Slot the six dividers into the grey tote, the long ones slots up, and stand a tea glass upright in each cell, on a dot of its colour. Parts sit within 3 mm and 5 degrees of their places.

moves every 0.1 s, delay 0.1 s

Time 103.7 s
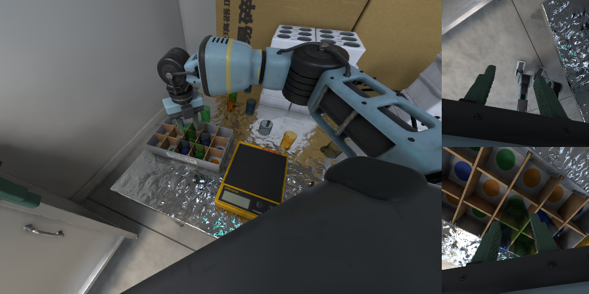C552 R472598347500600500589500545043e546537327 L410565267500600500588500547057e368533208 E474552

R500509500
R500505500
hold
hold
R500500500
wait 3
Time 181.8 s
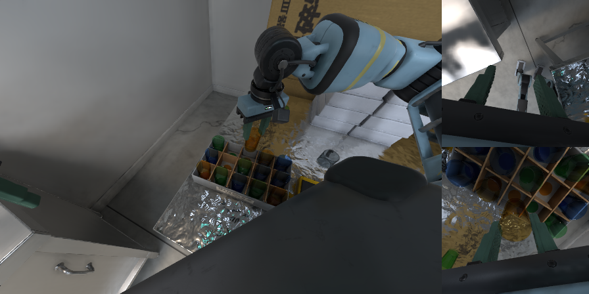C552 R525583326500600500408500462042e601533319 L410565267500600500588500547057e368533208 E474552

R500532501
R500536500e501511500
R500532500
R500525500
R500517500
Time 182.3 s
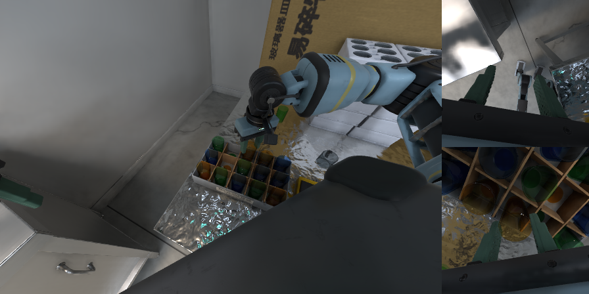C552 R525600327500600500408500462042e601539320 L410566268500600500588500547057e368534208 E474552

R500509500
hold
hold
R500500500
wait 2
R500501500
R500501500500500500515
R500502500
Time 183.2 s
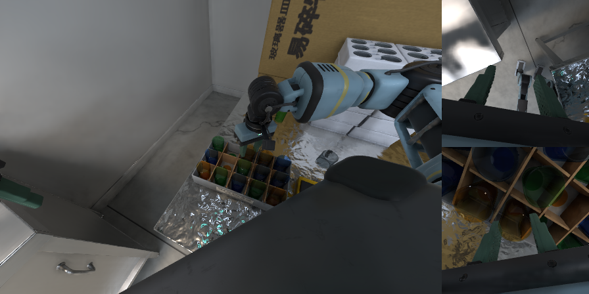C552 R525604327500600500408500462042e601542320 L410566267500600500588500547057e368534208 E474552

hold
R500500500
R500498500
R500489500
R502479502
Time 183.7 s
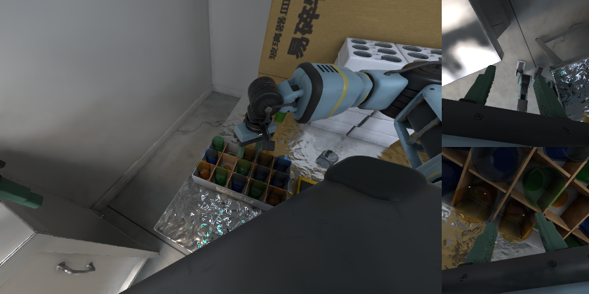C552 R525604327500600500408500462057e601542320 L410566267500600500588500547057e368534208 E474552

R510475513
R520477526
R526485534
R529492539
R531495541
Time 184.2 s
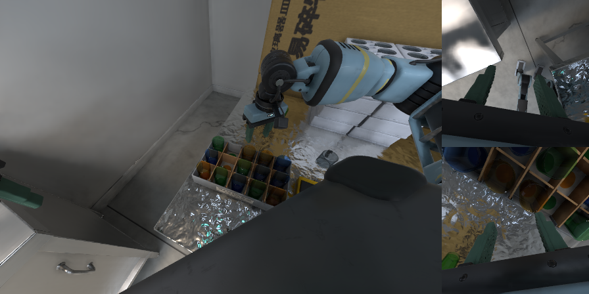C552 R534593339500600500408500462057e608538316 L410566267500600500588500547057e368534208 E474552

R531497540501500499500e510498493
R531499540e507497495
R531500541e504499497
R531501541e500500500
R530501541
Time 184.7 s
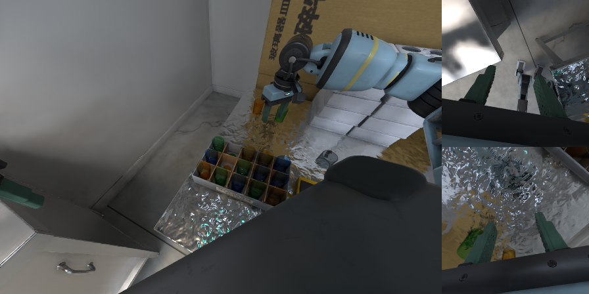C552 R550592359500600500408500462057e612538313 L410567267500600499588500547057e368534208 E474552

R530503540
R530505539
R525507534
R520509527
R512509517
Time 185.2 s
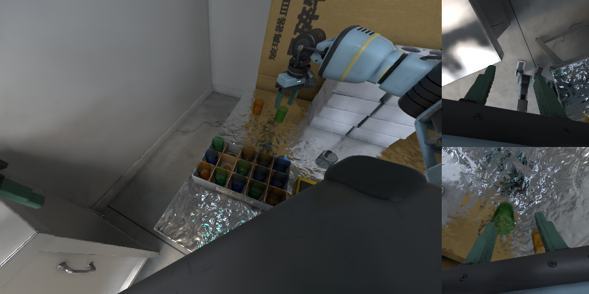C552 R567595381500600499408500462057e607540316 L410567268500600500588500547057e368534208 E474552

R506508509
R502505503
hold
R500501500
hold
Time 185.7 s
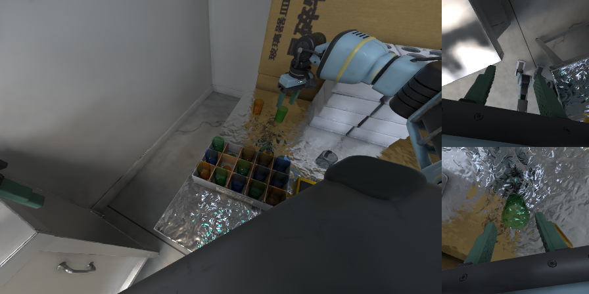C552 R570598385500600500408500462057e606541317 L410567268500600500588500547057e368534208 E474552

R499502500e501505499 Le499504503
R499510500
R500519500
R500517500
R500513500
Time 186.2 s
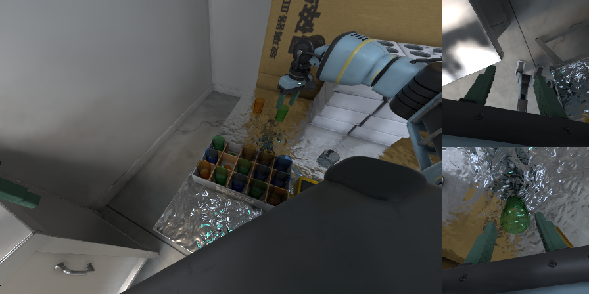C552 R570602384500600500408500462057e607542317 L410565267500600500588500547057e368533208 E474552

R500506500
R499502500
hold
R500500500500500500476
hold
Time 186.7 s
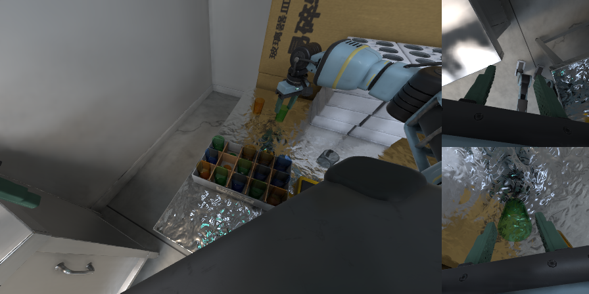C552 R570604384500600500408500462056e606543317 L410565267500600500588500547057e368533208 E474552

hold
hold
R500494500
R500483500
R499469499
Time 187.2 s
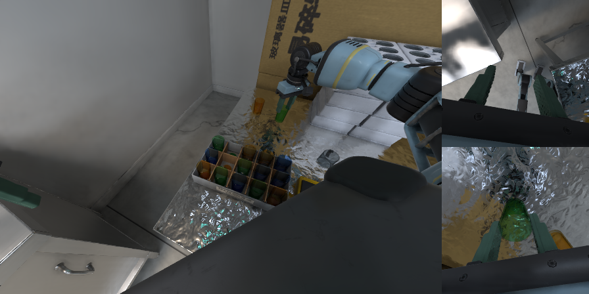C552 R570603384500600500408500462042e607543317 L410565267500600500588500547057e368533208 E474552

R497458497
R490457490
R478463480
R470473472
R465482468
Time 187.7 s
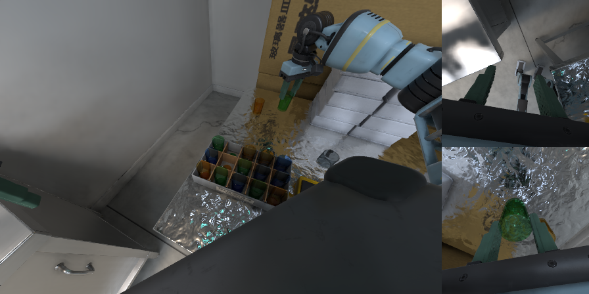C552 R563582378500600501408500462042e608536316 L410565267500600500588500547057e368533208 E474552

R462491465e499494501
R460496464499500501500
R461498464
R460499464
R461501465
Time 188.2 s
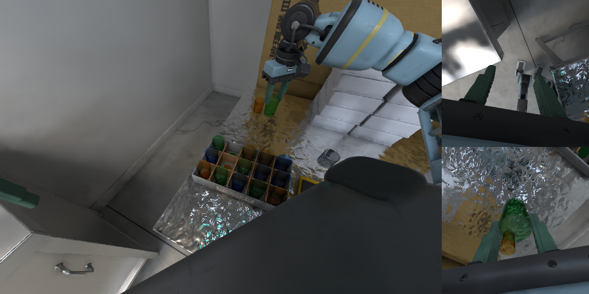C552 R542577359500600500408500462042e605534317 L410565267500600500588500547057e368533208 E474552

R461501465
R461501465e480496510
R461502464e478495510
R464504467e476497510
R469506472499500501500e477501509
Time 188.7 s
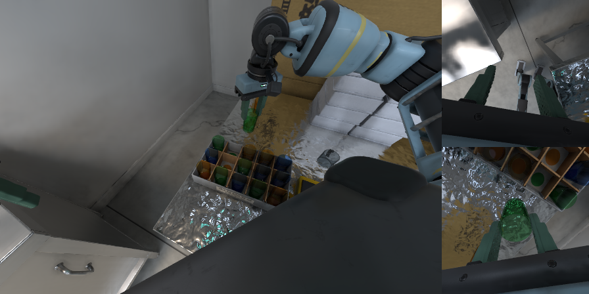C552 R520578340500600501408500462042e593533323 L410565267500600500588500547057e368533208 E474552

R478507480e483500506
R488507488e491500503
R495504495e497502501
R498503498
hold
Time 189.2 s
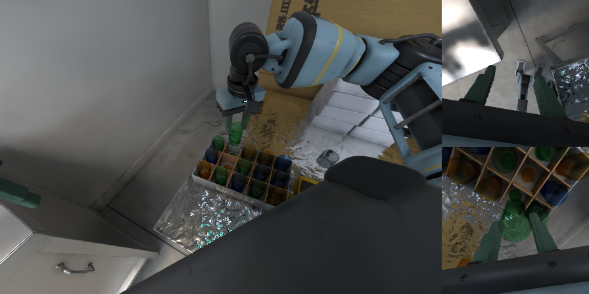C552 R512582332499600500408499462042e588534325 L410566267500600500588500547057e368533208 E474552

hold
hold
R500510500
R500522500501500499500
R500531501
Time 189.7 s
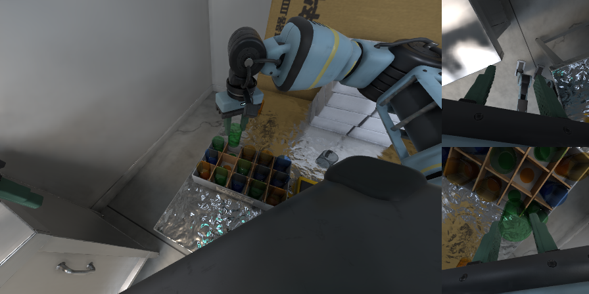C552 R511586332500600500408500462042e588537325 L410566267500600500588500547057e368534208 E474552

R499535500
R500531500
R500524500
R500516500
R500510500
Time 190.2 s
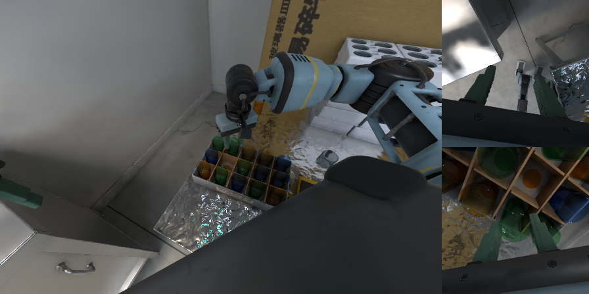C552 R511602332500600501408501462042e588544325 L410566267500600500588500547057e368534208 E474552

R500504500
hold
R500500500
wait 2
R500501500
R500502500500500500515
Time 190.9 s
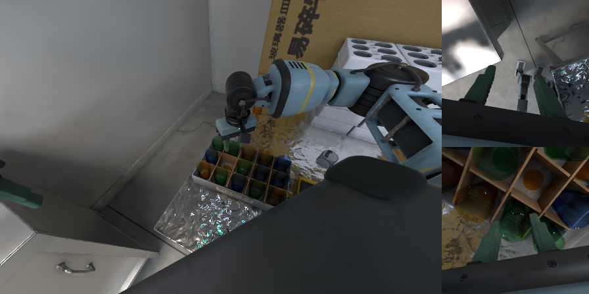C552 R511604332500600501408501462042e588544325 L410566267500600500588500547057e368534208 E474552

hold
hold
hold
R500498500
R500489500
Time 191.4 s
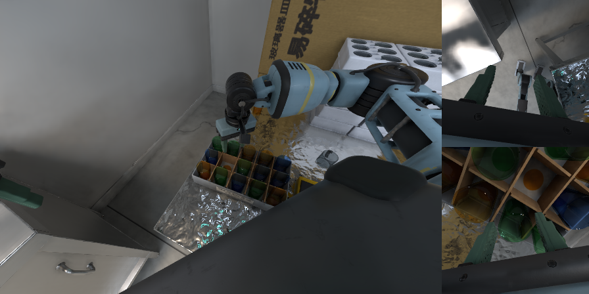C552 R511604332500600501408501462057e588545325 L410566267500600500588500547057e368534208 E474552

R501479502e502487500
R508475515
R516477529
R520484539
R522491544
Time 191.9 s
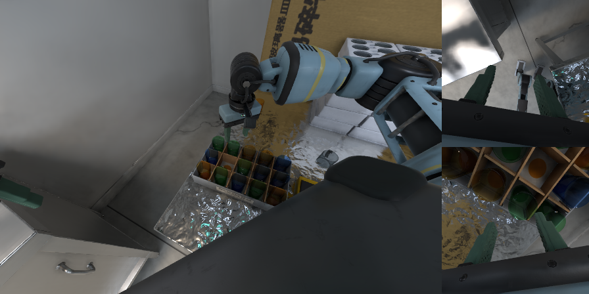C552 R516593341500600501408500462057e592539324 L410566267500600500588500547057e368534208 E474552

R523496546
R524498546
R524499546
R523500546
R523501546e491497504
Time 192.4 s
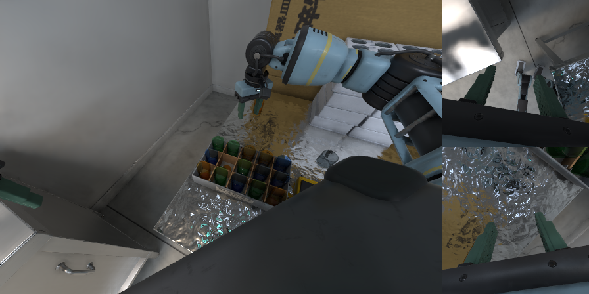C552 R529592366500600500408500462057e593539324 L410566267500600500588500547057e368534208 E474552

R523501546
R523502547
R522505545
R520508539
R515509531
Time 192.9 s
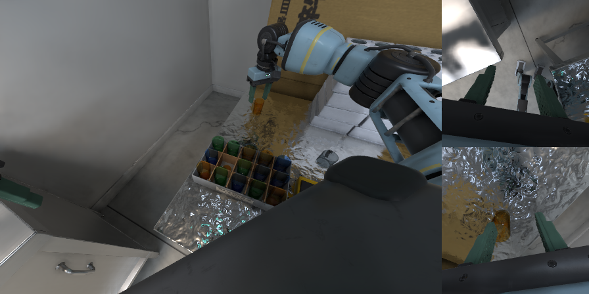C552 R542593390500600499408499462057e583540327 L410566267500600500588500547057e368534208 E474552

R509509520
R504509510
hold
hold
R499500500
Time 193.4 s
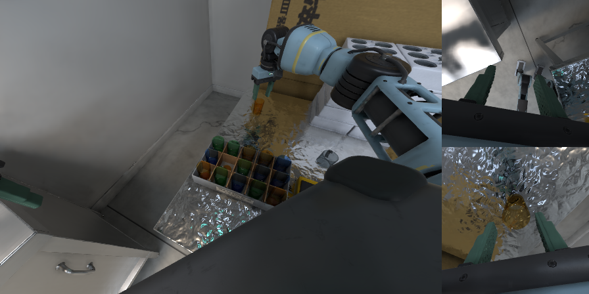C552 R546597398500600500408500462057e578541328 L410566267500600500588500547057e368534208 E474552

hold
hold
hold
R500511500
R500521500
R500520500
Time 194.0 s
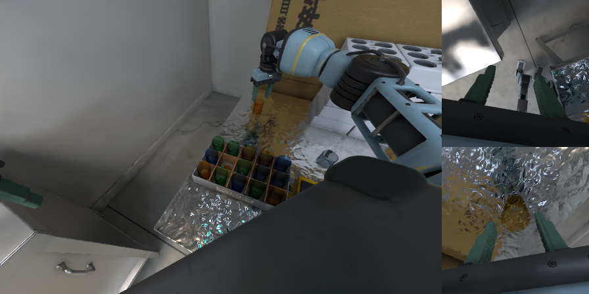C552 R546602398500600500408500462057e578543328 L410566267500600500588500547057e368534208 E474552

R500513500
hold
R500501500
R500500500500500500476
hold
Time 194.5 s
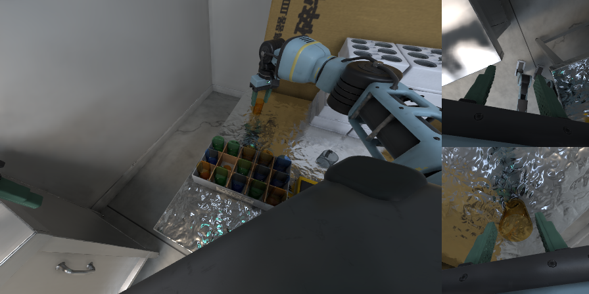C552 R546605398500600500408500462056e578545328 L410566267500600500588500547057e368534208 E474552

hold
hold
R500499500
R500489500
R500477500
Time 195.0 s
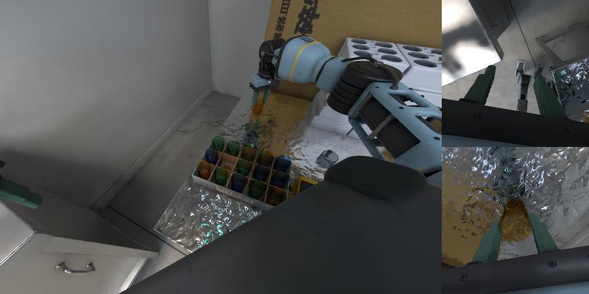C552 R546605398500600500408500462042e578545328 L410566267500600500588500547057e368534208 E474552

R499464498
R497456493
R491458481
R485466468
R481478460
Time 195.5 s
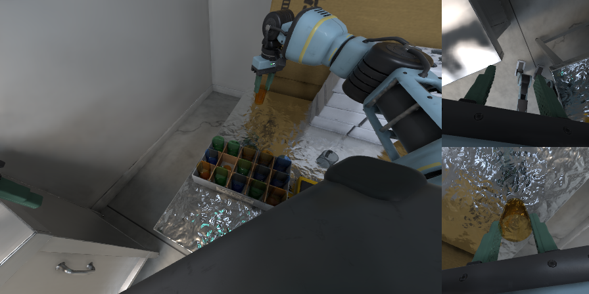C552 R542583390500600501408500462042e585535326 L410566267500600500588500547057e368534208 E474552

R478486456e519493494
R476493453e515495495
R476497452e513497495
R477500452
R477499453499500501500
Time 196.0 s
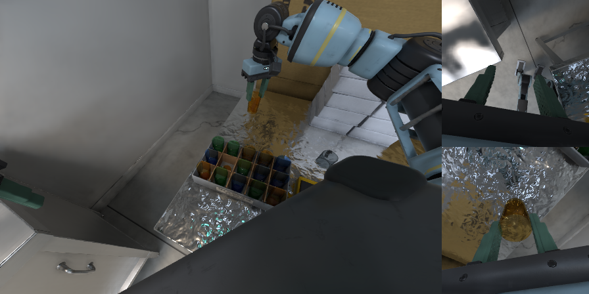C552 R529579365500600501408501462042e593533323 L410567268500600500588500547057e368534208 E474552

R476501452
R476501452
R476502452498500500500
R476502453
R476502453
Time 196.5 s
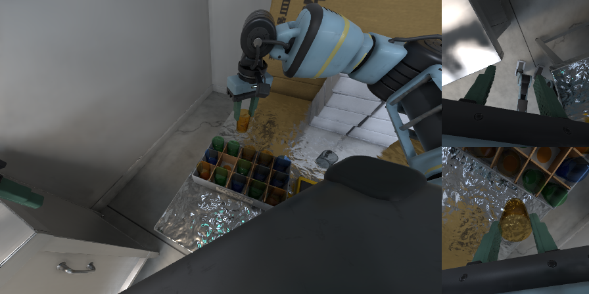C552 R518579342500600500408500462042e592534324 L410567268500600500588500547057e368534208 E474552

R477503454e485495505
R480505460
R485505467
R490507479499500501500
R494507489
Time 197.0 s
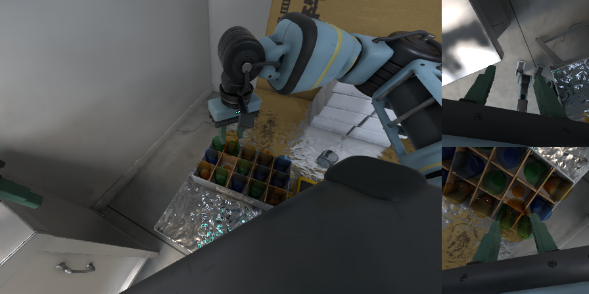C552 R507581321500600500408500462042e584532326 L410566267500600500588500547057e368534208 E474552

hold
R500501499
R500500500
hold
R500501500
R499510500
R498522500501500499500
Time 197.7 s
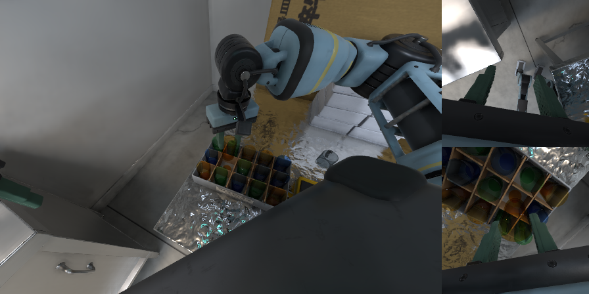C552 R506583319499600500408499462042e583534327 L410566267500600500588500547057e368534208 E474552

R499531500
R500535500
R500532500
R500525500
R500516500
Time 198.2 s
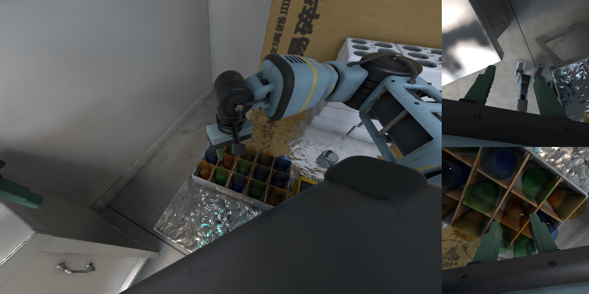C552 R505600319500600501408500462042e582543327 L410566267500600500588500547057e368534208 E474552

R500509500
R500504500
hold
hold
R500501500
R500502500500500500515
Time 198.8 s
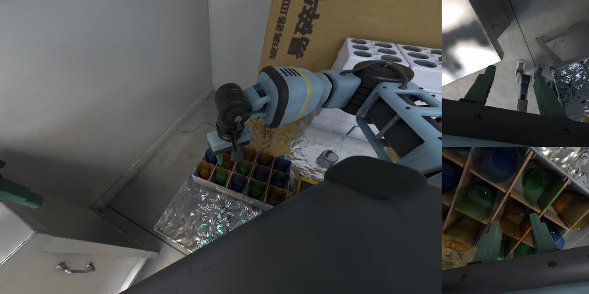C552 R505604319500600501408500462042e582544327 L410566267500600500588500547057e368534208 E474552

hold
hold
hold
R500498500e499496500
R500488500e500492500
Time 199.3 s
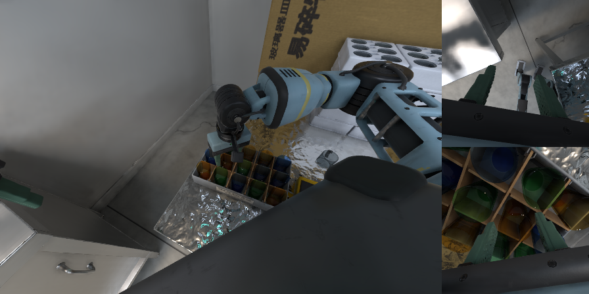C552 R505604319500600501408501462057e582544327 L410566268500600500588500547057e368534208 E474552

R501477502e502487500
R506469510
R512464521
R518465531
R522470537
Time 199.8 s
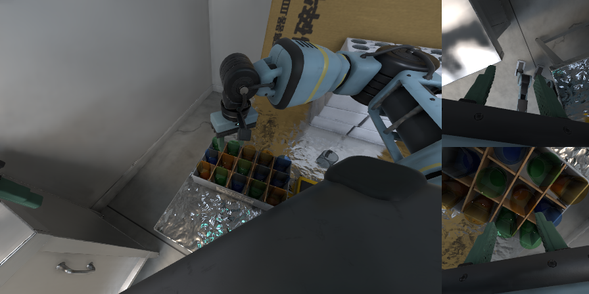C552 R510587327500600501408500462057e587536325 L410566267500600500588500547057e368534208 E474552

R523473540
R522474540501500500500
R520478535
R517482528e506492498
R512488519e504492497
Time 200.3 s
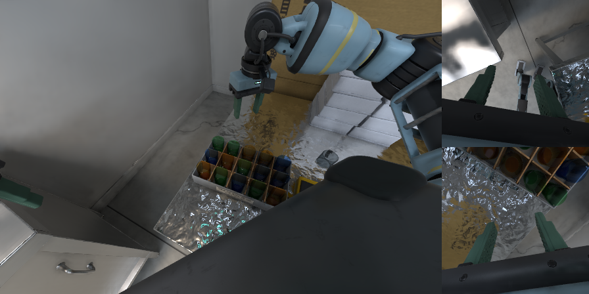C552 R521575345499600500408500462057e594533323 L410566267500600500588500547057e368534208 E474552

R507493512
R503497506
hold
hold
hold
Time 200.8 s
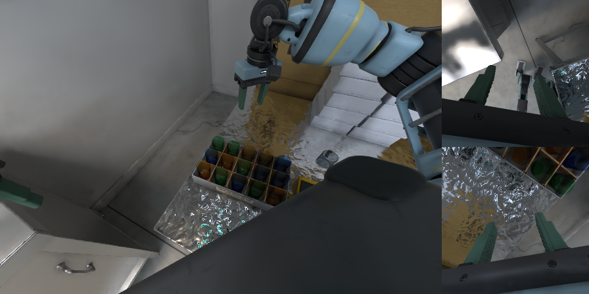C552 R524572350500600501408500462057e595531322 L410566267500600500588500547057e368534208 E474552

hold
hold
hold
hold
hold
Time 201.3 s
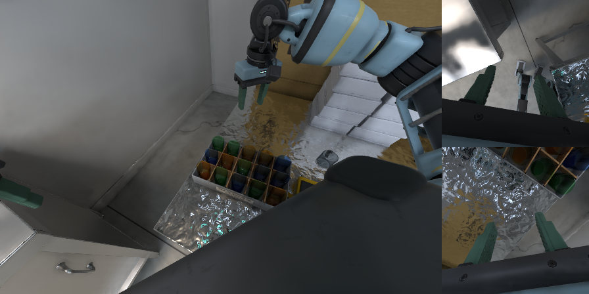C552 R524572350500600501408500462057e595531322 L410566267500600500588500547057e368534208 E474552

hold
hold
hold
hold
hold
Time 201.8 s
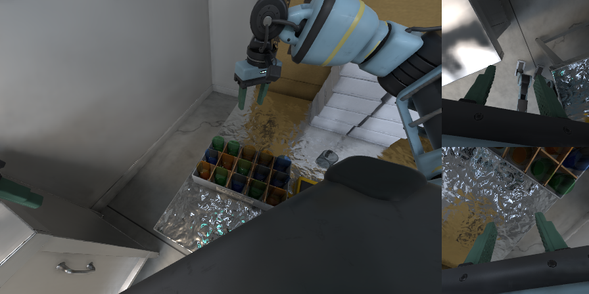C552 R524572350500600501408500462057e595531322 L410566267500600500588500547057e368534208 E474552

done
